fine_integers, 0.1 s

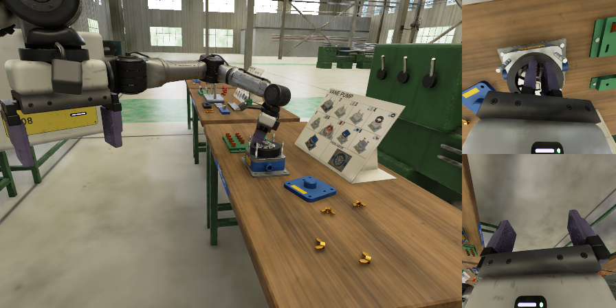R 519 -77 1131, 0 0 -100, 0 -100 0, 94. L 263 603 933, -26 -23 -94, -63 77 -1, 13. Camera 911 -175 1256, -66 66 -36, 70 72 2
51913,-7745,113127,31414,-2,0,9400,26312,60315,93258,9409,-26436,1829,1287

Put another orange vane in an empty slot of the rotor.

51917,-7729,113129,31415,-24,-1,9400,25810,60547,95372,9534,-26407,1857,1287
